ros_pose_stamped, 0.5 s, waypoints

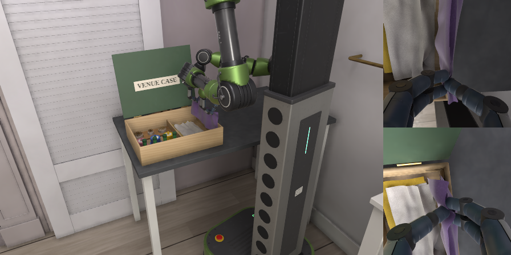R 431 43 154, 12 -24 -96, -24 -95 20, 0, tips 0 -5 142, 12 5 144, -12 6 144. L 281 75 154, 2 -21 -98, -22 -95 20, 0, tips 0 5 142, 12 -6 144, -12 -6 144. Base. Camera -675 858 715, 73 -51 -46, -59 -81 -4
right_pose: {position: {x: 0.4309, y: 0.0428, z: 0.1538}, orientation: {x: 0.984, y: -0.113, z: 0.076, w: 0.112}}
right_gripper: {position: 0.0000}
right_thumb: {thumb_x: 0.0000, thumb_y: -0.0047, thumb_z: 0.1421}
right_index: {index_x: 0.0115, index_y: 0.0054, index_z: 0.1442}
right_middle: {middle_x: -0.0115, middle_y: 0.0059, middle_z: 0.1444}
left_pose: {position: {x: 0.2810, y: 0.0752, z: 0.1541}, orientation: {x: 0.988, y: -0.107, z: 0.023, w: 0.105}}
left_gripper: {position: 0.0000}
left_thumb: {thumb_x: 0.0000, thumb_y: 0.0049, thumb_z: 0.1417}
left_index: {index_x: 0.0115, index_y: -0.0058, index_z: 0.1438}
left_middle: {middle_x: -0.0115, middle_y: -0.0059, middle_z: 0.1439}
base: {forward: 0.0000, left: 0.0000, turn_left: 0.000}

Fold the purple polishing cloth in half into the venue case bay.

right_pose: {position: {x: 0.4314, y: 0.0400, z: 0.1478}, orientation: {x: 0.984, y: -0.113, z: 0.076, w: 0.112}}
right_thumb: {thumb_x: 0.0000, thumb_y: 0.0172, thumb_z: 0.1276}
right_index: {index_x: 0.0115, index_y: -0.0122, index_z: 0.1345}
right_middle: {middle_x: -0.0115, middle_y: -0.0125, middle_z: 0.1343}
left_pose: {position: {x: 0.2803, y: 0.0708, z: 0.1501}, orientation: {x: 0.987, y: -0.110, z: 0.033, w: 0.111}}
left_thumb: {thumb_x: 0.0000, thumb_y: -0.0154, thumb_z: 0.1287}
left_index: {index_x: 0.0115, index_y: 0.0107, index_z: 0.1355}
left_middle: {middle_x: -0.0115, middle_y: 0.0111, middle_z: 0.1356}
base: {forward: -0.0001, left: -0.0003, turn_left: 0.000}
